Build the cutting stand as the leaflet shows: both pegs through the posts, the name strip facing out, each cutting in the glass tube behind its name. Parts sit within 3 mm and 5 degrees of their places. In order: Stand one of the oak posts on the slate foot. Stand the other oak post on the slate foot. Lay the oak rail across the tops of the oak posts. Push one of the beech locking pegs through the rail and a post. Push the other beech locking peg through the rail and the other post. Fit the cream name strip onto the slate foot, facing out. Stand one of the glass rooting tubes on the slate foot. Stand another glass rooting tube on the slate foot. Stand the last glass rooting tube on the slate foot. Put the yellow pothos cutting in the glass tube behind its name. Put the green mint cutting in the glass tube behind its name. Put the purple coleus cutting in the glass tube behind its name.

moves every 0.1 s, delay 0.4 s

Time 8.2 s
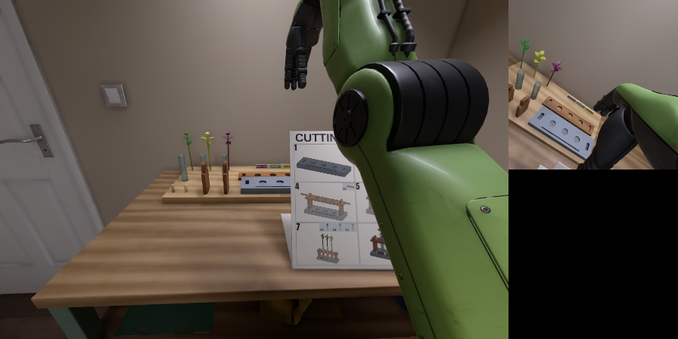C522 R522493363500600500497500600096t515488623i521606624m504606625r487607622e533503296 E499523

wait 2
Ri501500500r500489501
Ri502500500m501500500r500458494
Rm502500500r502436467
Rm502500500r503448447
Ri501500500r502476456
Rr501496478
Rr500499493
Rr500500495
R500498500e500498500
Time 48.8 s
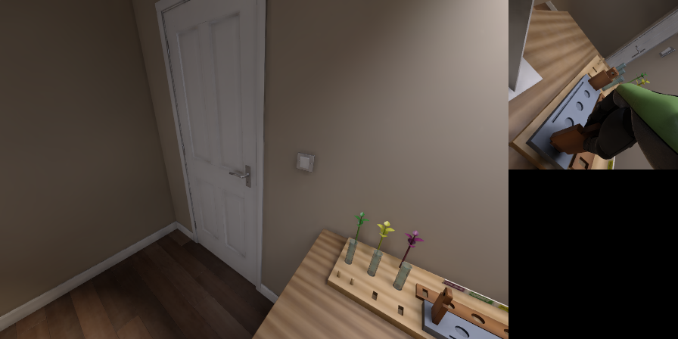C522 R676624294515596523420498560007t515536624i524558625m506557626r490543555e626560247 E499523

hold
R500501500
hold
hold
hold
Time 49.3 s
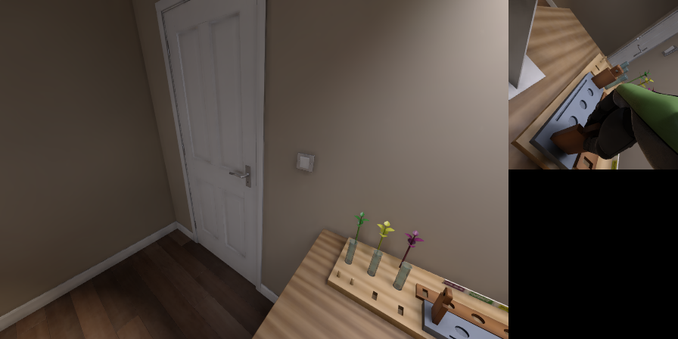C522 R675628294516596523420499560007t515536624i524558625m506557626r490543555e626561246 E499523

hold
R500501500
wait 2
R500501500500500500500t501511496i499494498m500494497
Rt500501500i500499500m500499500
Rt500499500i500501500m500501500
Rt500498500i500503500m500503500
Rt500497500i500504500m500504500
Rt500493500i500508500m500508500r500499502
Rt500492500i500508500m500509500r500499505
Rr500499505
Rr500499505
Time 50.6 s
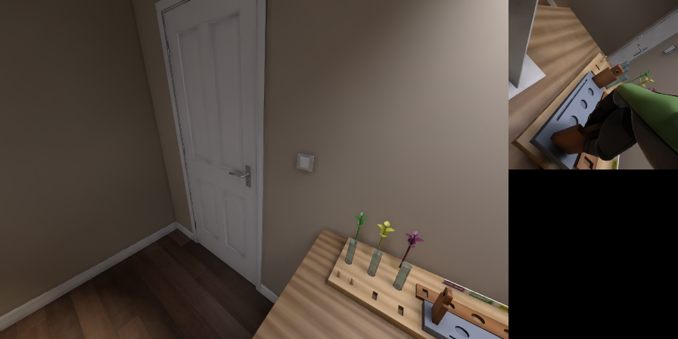C522 R676628294516596523420499560012t515533625i524561625m506560626r490543555e626561246 E499523

Rr500499505
Rr500499505
Rr500499504
Rm500499499
hold
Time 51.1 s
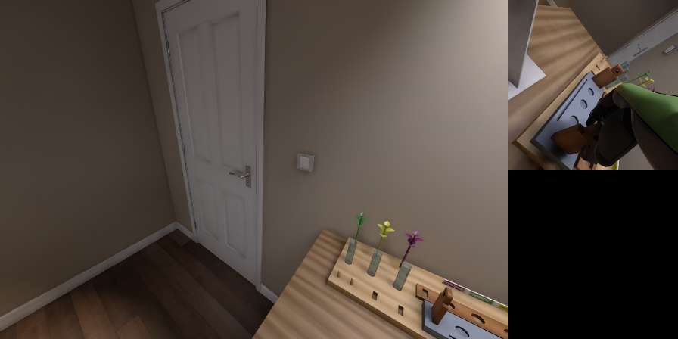C522 R675628294516596523420499560028t515525625i524568625m506569626r490541562e626561246 E499523

hold
E494502
E472510
E440522
E406534
E381543
E371547
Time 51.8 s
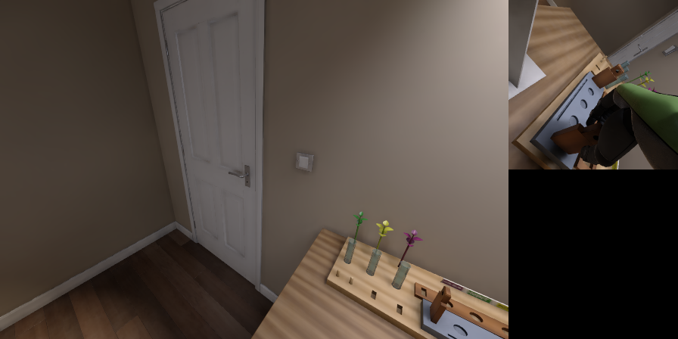C523 R673628299516596524418499558028t515525625i524568625m506568625r490540566e626561250 E497524

E378544
E402536
E438523
hold
hold
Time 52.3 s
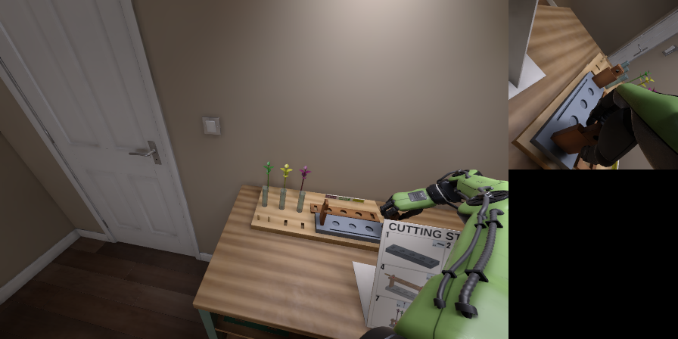C535 R606623384500596528400499504028t515525625i524568625m506568625r490540566e593556316 E464536

hold
hold
hold
hold
R500492500
